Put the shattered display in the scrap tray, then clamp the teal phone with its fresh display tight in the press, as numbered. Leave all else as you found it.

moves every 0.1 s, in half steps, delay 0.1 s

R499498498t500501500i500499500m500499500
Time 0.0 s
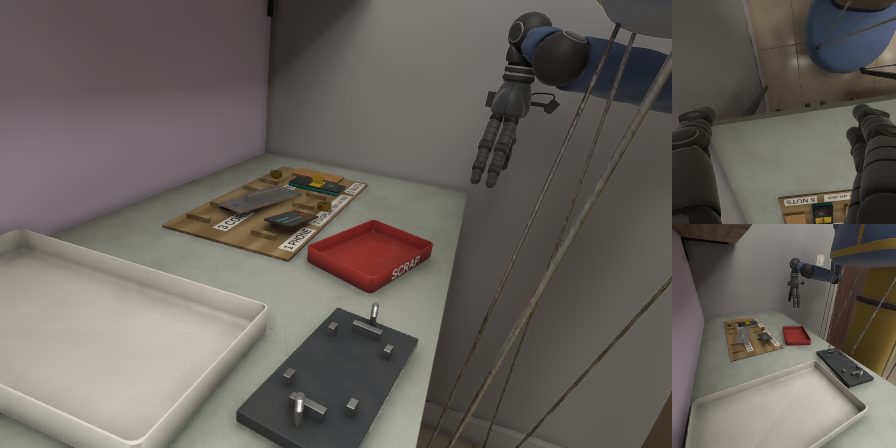C522 R594549469500600499447500415152t500408677i515590678m485590678e706503440

R496498498500512500500t500509500i500491500m500491500
R493500497501532502500t500512500i500488500m500488500
R489504497501548502500t500511499i500489499m500489499
R485506498500560500500t500509499i500490499m500490499e489508505
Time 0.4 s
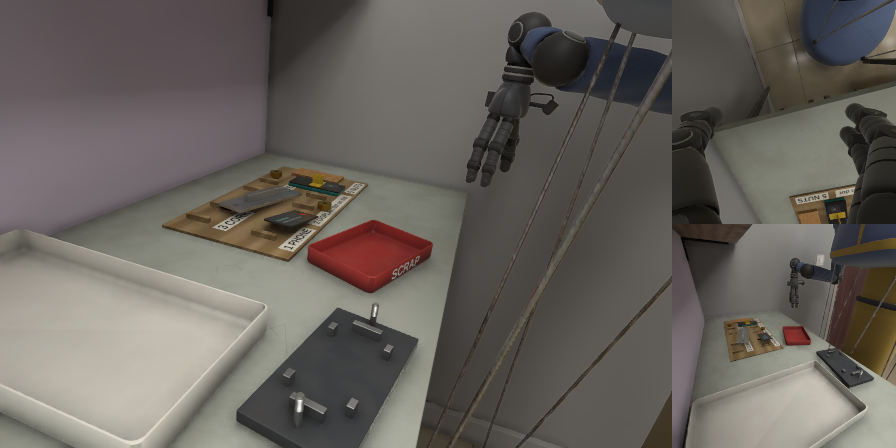C522 R593549469500600500434500425139t500418677i515580679m485580679e706503440

R478506499500570500500t500507500i500489500m500489500
R474508499500578500500t500506500i500488500m500488500
R471510499500582500500t500506500i500488500m500488500e477516509
R470510497500586500500t500507500i500488500m500488500e477516512
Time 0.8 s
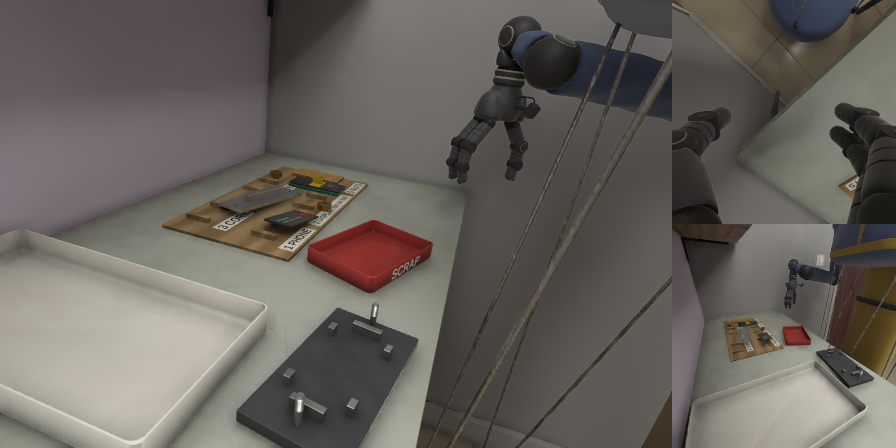C522 R589552469500600500405500470117t500427677i515567678m485567678e703505442

R468510498499588503500t500508500i500488500m500488500e473518509
R467512499499588503500t500508500i500488500m500488500e472520508
R464512498500588500500t500509500i500488500m500488500e469520507
R466510497500590500500t500509500i500488500m500488500e470518509
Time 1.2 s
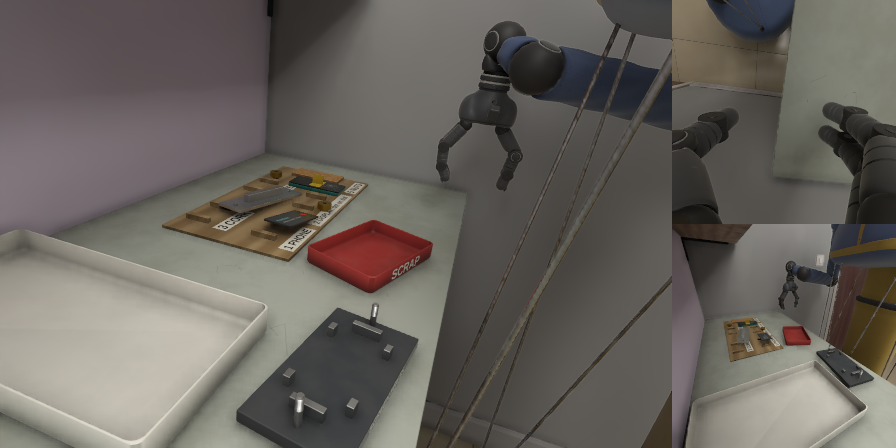C522 R582555469500600500406500534093t500436677i515552678m485552678e697508446

R468510498499590503500t500509500i500488500m500488500e472516508
R473510498499588503500t500509500i500488500m500488500
R477506497498582501500t500510500i500488500m500488500
R480504498500574500500t500512500i500488500m500488500
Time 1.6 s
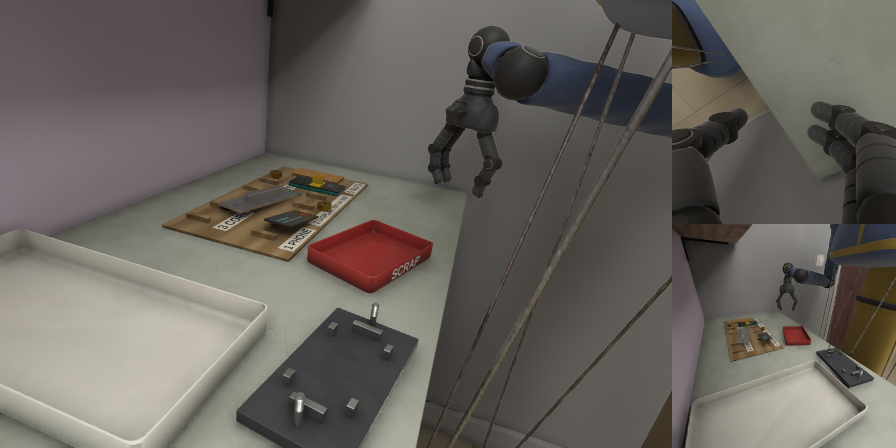C522 R576557469500600500447500585068t500447677i515538678m485538678e691511449

R485504498501566502500t500512500i500488500m500488500e486504508
R489504497501556502500t500512500i500494500m500494500
R493500497500542500500t500512500i500495500m500495500
R496498498500520500500t500512500i500496500m500496500
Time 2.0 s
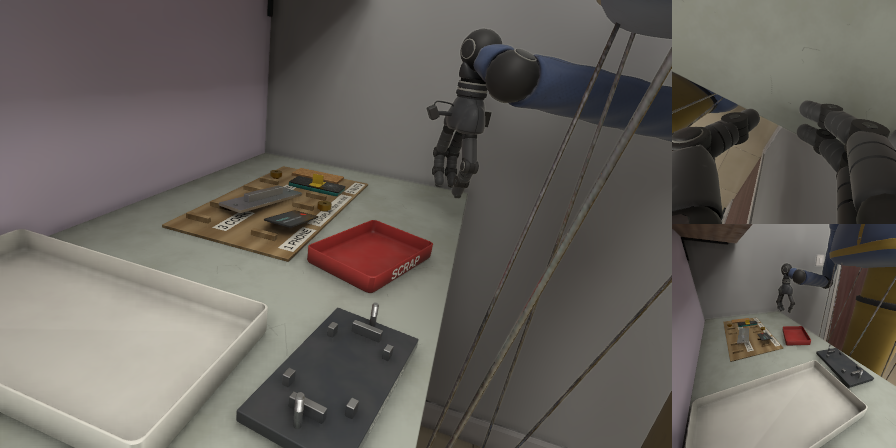C522 R573559469500600500491500600043t500461677i515527678m485527678e688512452

Rt500512500
Rt500505499i500494499m500494499
R501496497500500500500t500502500i500499500m500499500
Rt500504499i500497499m500497499
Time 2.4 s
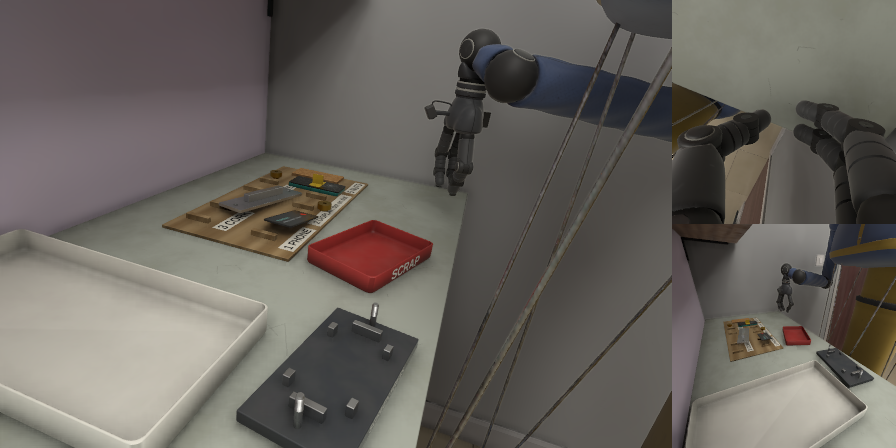C522 R572559469500600500496500600026t500473676i515522678m485522678e688512452

Rt500511497i500493498m500494498
Rt500502500i500502500m500502500
Ri500503501m500503501
R500496496
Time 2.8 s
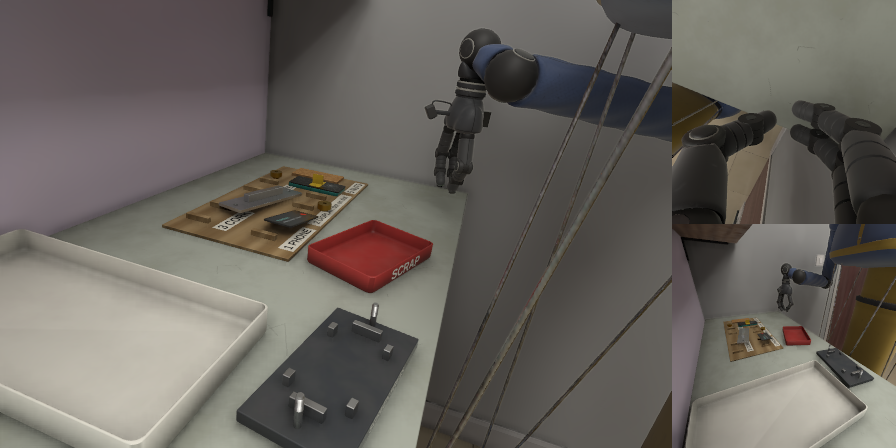C522 R572559469500600500497500600018t500479675i515519677m485520677e688512452

hold
R500496496
hold
hold
R487498501500504500500
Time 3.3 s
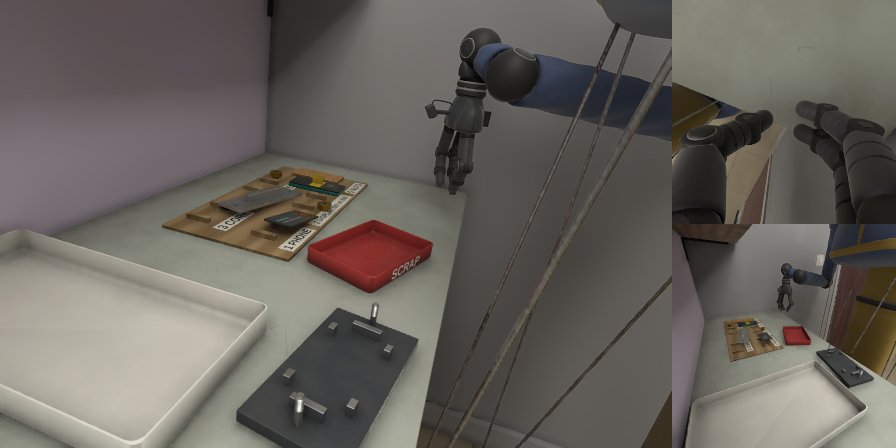C522 R572558469500600500497500600024t500476676i515522678m485523678e688512453

R471498506500508500500
R456498508500510500500e458526497
R446498512500512500500e447548448
R442496512500512500500e434566399
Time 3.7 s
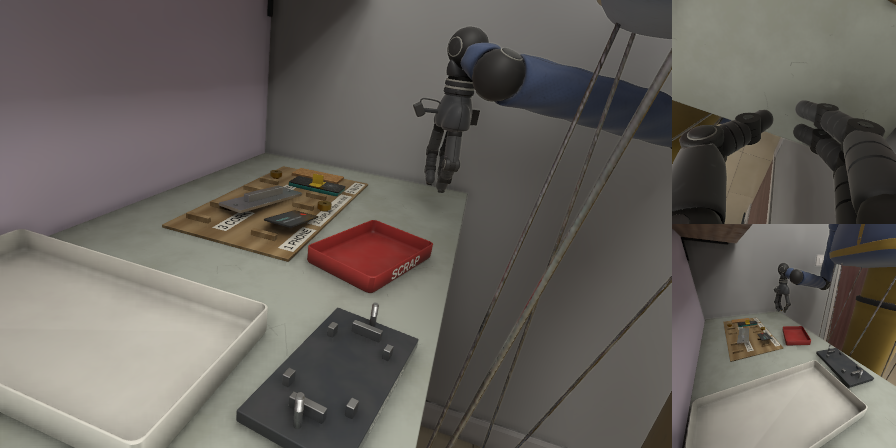C522 R565559471501600500502500600024t500476676i515522678m485523678e682515454

R439496511501510502500e423568381
R442498512501510502500e417560389
R440498513501510502500e409552401
R432498515501512502500e393548404
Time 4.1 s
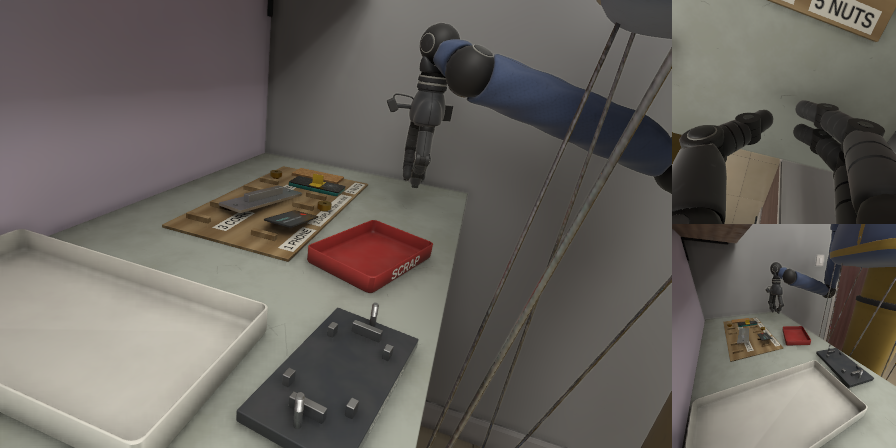C522 R552558474501600499511500599024t500476676i515523678m485523678e666528433

R424498518501512502500e380540409
R420498518503512501500e370532417
R414498520503514501500e357524423
R407498521503514501500e355516443
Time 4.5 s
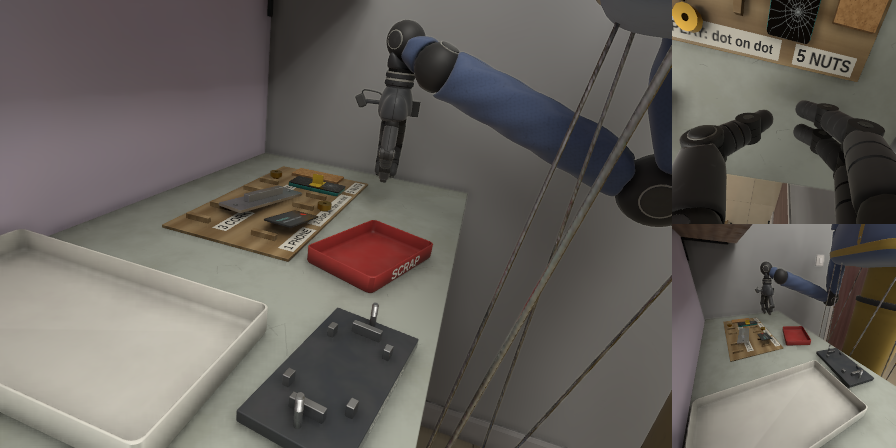C522 R535559478501600499520500598024t500476676i515523678m485523678e640537414

R401498522501514502500e381506493
R398496524501514502500e409500539
R405496525501514502500e427496553
R417496522501512502500e437496547
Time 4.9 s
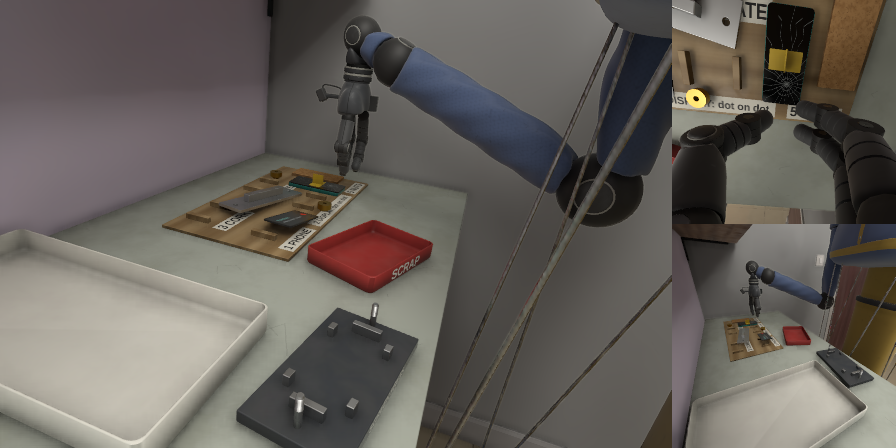C522 R514559483501600499530500595024t500476676i515523678m485523678e614539411

R438496514501508502500e454494532
R459494506e469496521
R478496502e482498509
R490498499e490500503
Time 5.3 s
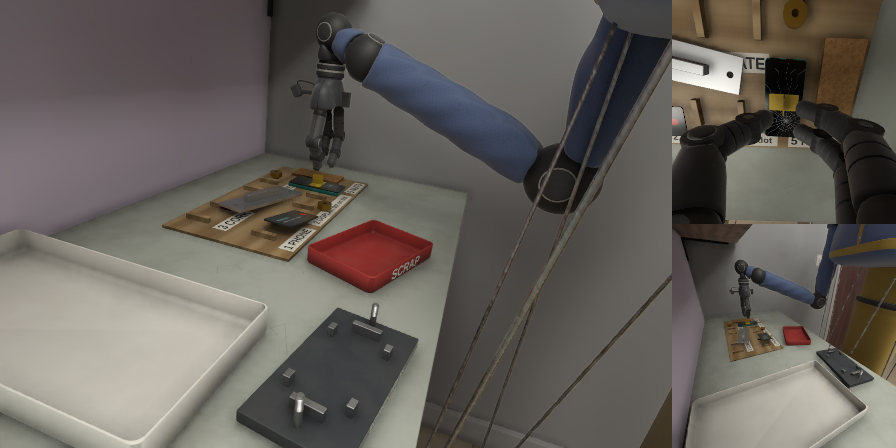C522 R501559487501600500535500594024t500476676i515523678m485523678e603538419

R497498499e496498500
Re497500499
hold
hold
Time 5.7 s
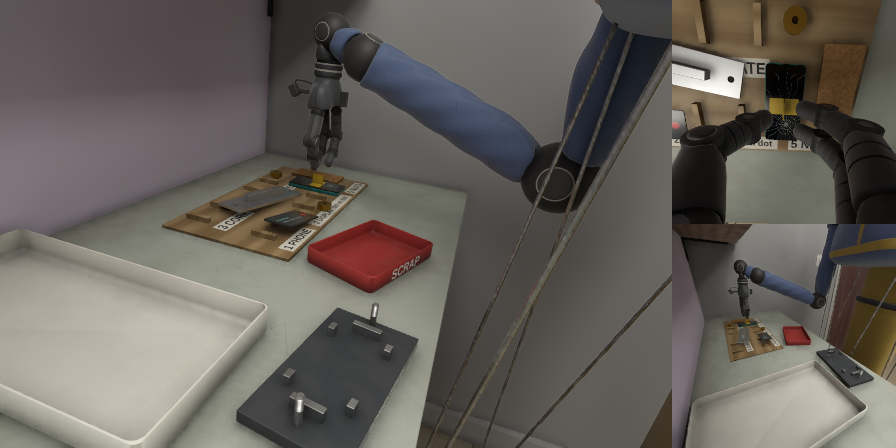C522 R501559487500600500535500594024t500476676i515523678m485523678e602538420

hold
R500508496
R500518496t500507498i500495498m500495498
R501524497t500503500i500497500m500497500
R501524497t500506499i500495499m500495499
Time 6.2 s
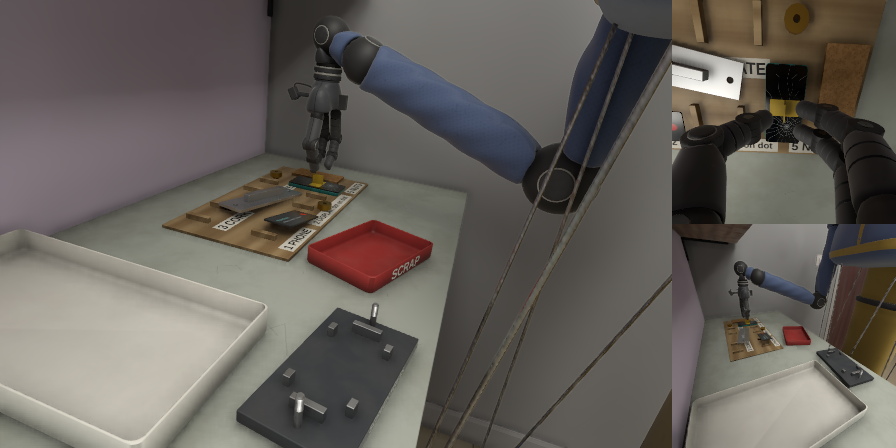C522 R500561487500600500535500594023t500477676i515522678m485522678e602538419

R501520497t500513495i500489497m500489497
R501514497t500501500i500499500m500499500
R501506497503500501500t500507498i500494499m500494499
Rt500493503i500505502m500505502
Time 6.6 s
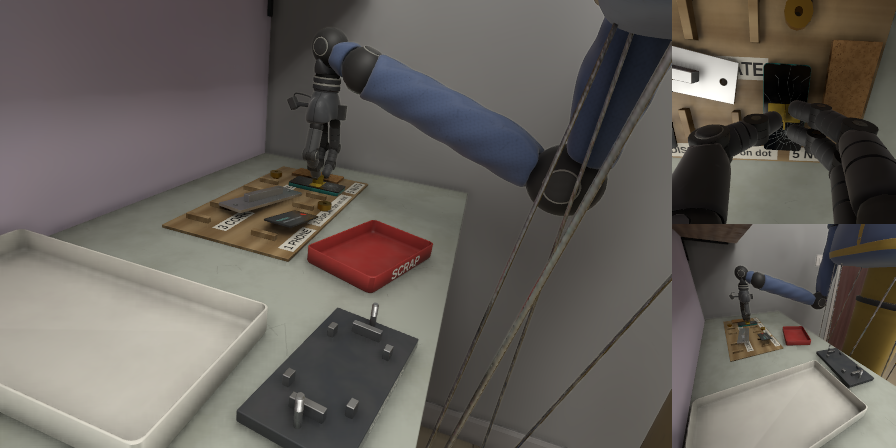C522 R501566487500600500535500594004t500487673i515514676m485514676e604539418

hold
Rt500494503
Ri500502501m500502501
hold
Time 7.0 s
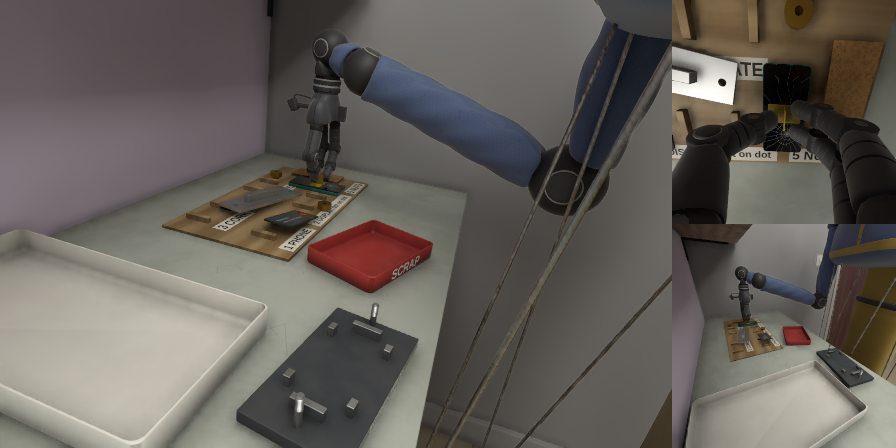C522 R501566487500600501535499594015t500480677i515518678m485518678e605539419

Rt500504500i500497500m500497500
R501502497t500506500i500495500m500495500
R501506497i500495500m500495500
Rt500505500i500495500m500495500
Rt500505500i500495500m500495500
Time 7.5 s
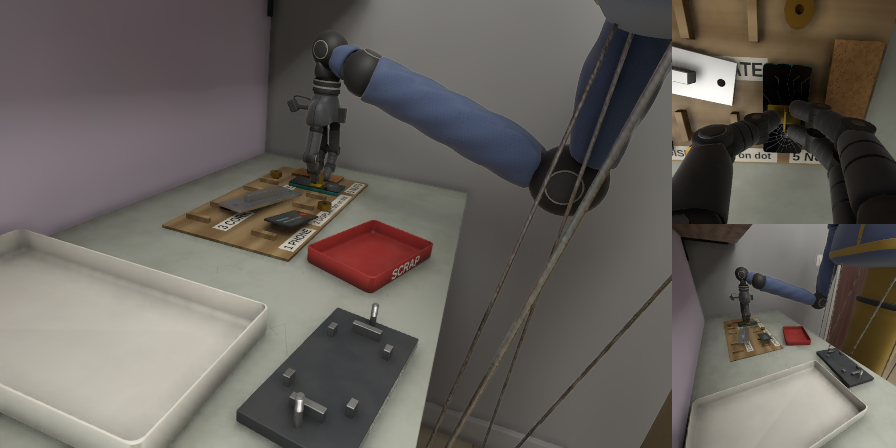C522 R501567487500600501535499594007t500485677i515515678m485515678e605539419

Rt500505500i500495500m500495500
R502498499t500504500i500495500m500495500
Rt500503499i500498499m500498499
Rt500507496i500496497m500496497
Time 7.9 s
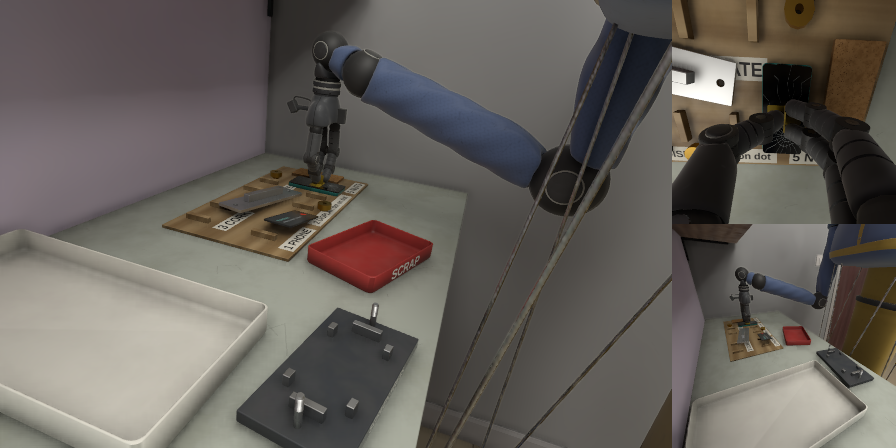C522 R501567487500600501535499594000t500489677i515510679m485511679e605539419

R501496497t500511494i500493496m500493496
R501480497t500511494m500492496
R499464498i500492497
R499460498m500492497
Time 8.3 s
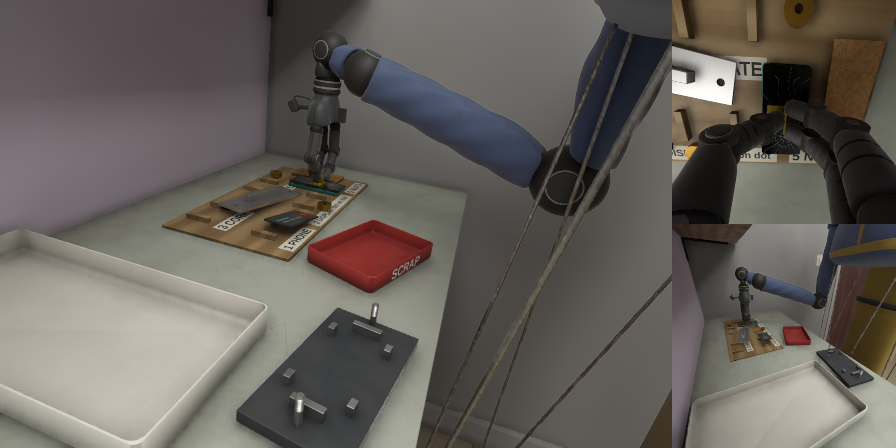C522 R501566487500600501535499594000t500491676i515510677m485510677e605539419

R501466497
R501476497
R501488497
R501494497
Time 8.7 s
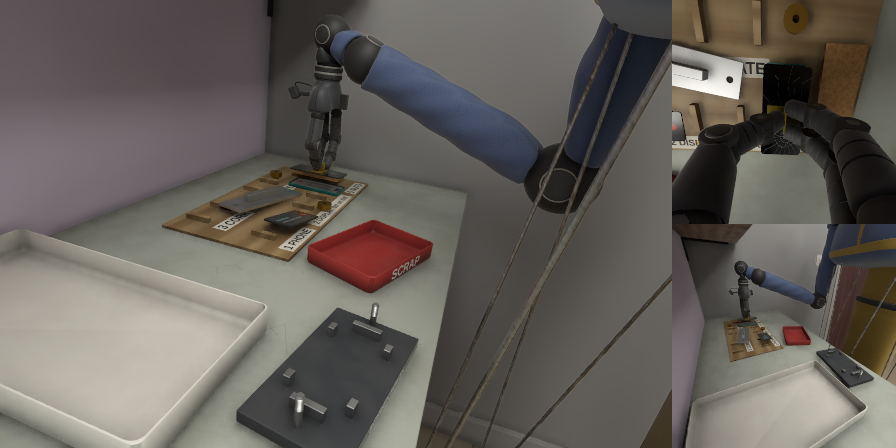C522 R501560487500600501535499594000t500491676i515510677m485510677e603538420

hold
hold
hold
B498499502
B493498506
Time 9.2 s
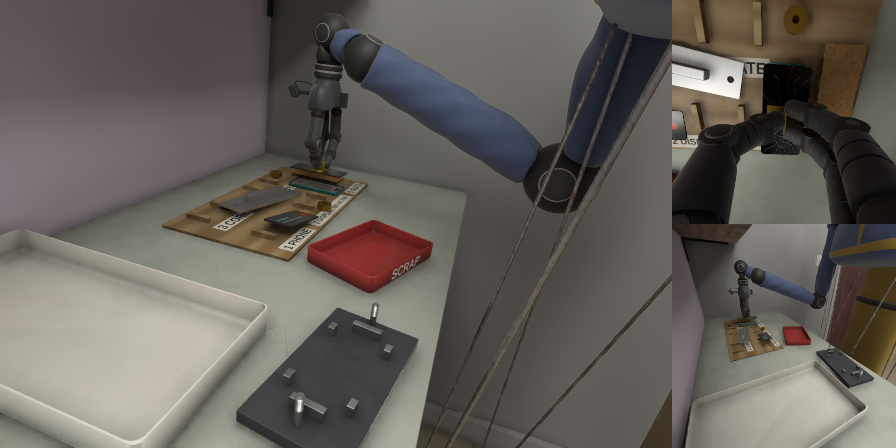C522 R501559487500600501535499594000t500491676i515510677m485510677e603538420

B485496513
R504494495500500500500 B476493520
R504494495 B468490527
B461488533
